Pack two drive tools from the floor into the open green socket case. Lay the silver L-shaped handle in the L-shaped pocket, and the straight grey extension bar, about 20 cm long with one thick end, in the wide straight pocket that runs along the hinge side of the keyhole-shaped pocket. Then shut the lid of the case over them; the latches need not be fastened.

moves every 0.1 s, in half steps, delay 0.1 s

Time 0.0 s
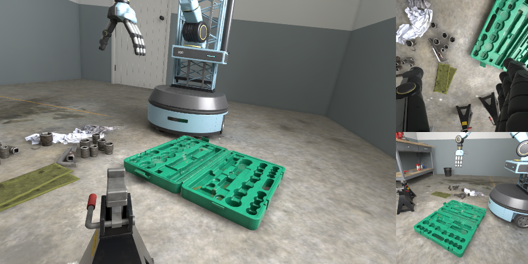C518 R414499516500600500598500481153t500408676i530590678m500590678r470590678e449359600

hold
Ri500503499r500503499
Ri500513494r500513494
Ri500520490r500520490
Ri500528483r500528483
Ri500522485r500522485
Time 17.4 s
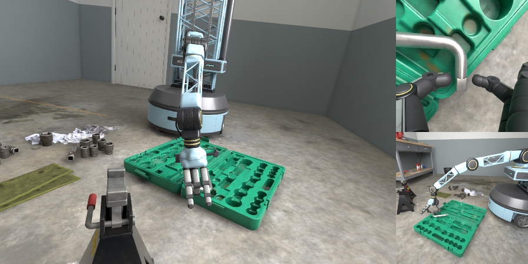C518 R511619438519598489512486402037t500469657i530619662m500529660r470625657e494490543

hold
Rm500495500
Rt500503500m500495500
Rm500495500
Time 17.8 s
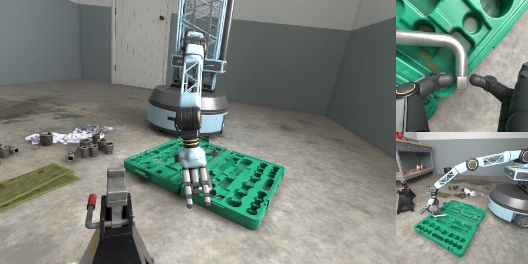C518 R510619438519598489512486402027t500473658i530619662m500523660r470625657e494490543

Rt500503500m500495500
Rt500503500m500495500
Rt500504500m500495500
Rt500504500m500495500
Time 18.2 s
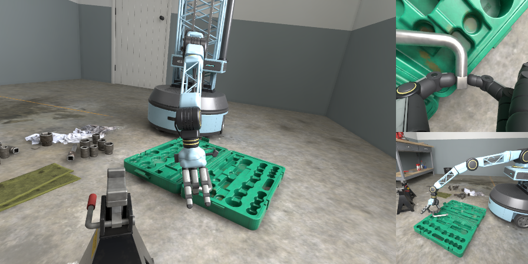C518 R510619438519598489512486402018t500476658i530619662m500518660r470625657e494490543

Rt500501499m500497498
Rt500505497i500502498m500490494r500496504
Rt500509494i500499501m500483489r500493506
Rt500509495i500495504r500493506
Rt500505498i500493505m500490495r500492506
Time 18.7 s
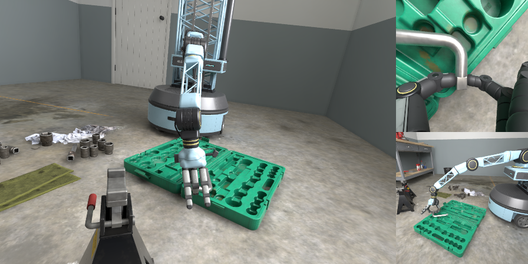C518 R510620438519598489512486402014t500478656i530617664m500515659r470620661e494490543

Rt500503499i500493505m500493497r500492506
R500496500i500494504r500492506
R508482500i500494504r500492505
R516464501500500498500r500492505
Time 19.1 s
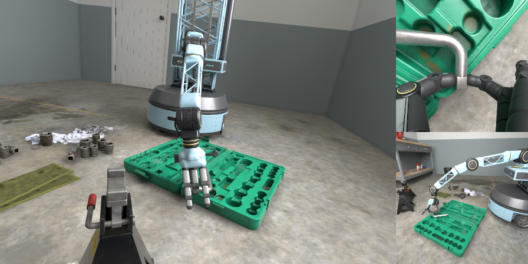C518 R510619438519598489512486402014t500478657i530609669m500515660r470611668e494490543

R530446503500500494500i500496502m500492496
R540442507500498490500t500505497m500490494r500493504
R546442510497498484500t500507497i500498501m500488493
R544444513491496480500t500508496i500496502m500486492
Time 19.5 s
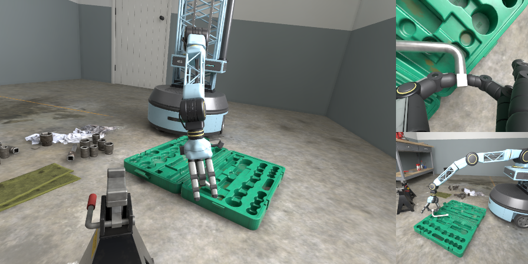C518 R517609439524596488512485402015t500477657i530604672m500515659r470603673e494479542

R535442521485496478500t500510495m500485491r500497501
R529438525477496477500t500511494m500484491
R519440531473496479500i500497501r500498501e408410511
R513442534473494479500t500514493i500497501m500481490r500496501e397430517
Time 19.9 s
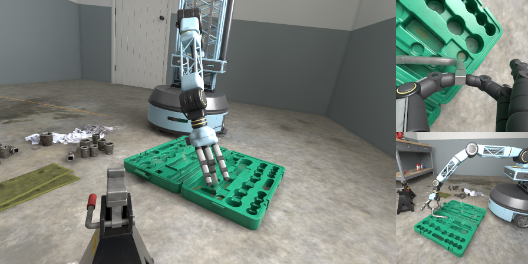C518 R524600442536591479512474404015t500477658i530601674m500515659r470598675e485461542

R509448536475494481500i500497501e381458522
R503456536475494483500i500496502r500497501e365486527
R503462536475494485500
R499454534477494485500
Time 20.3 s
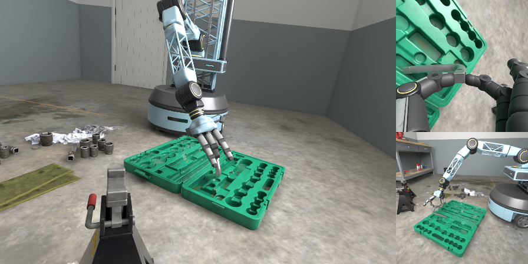C518 R527589450548579463511452413014t500477658i530596676m500514660r470595676e462450546

R497442534477498485500
R491430526484506487500
R484424515492514488500
R478438511498524492500
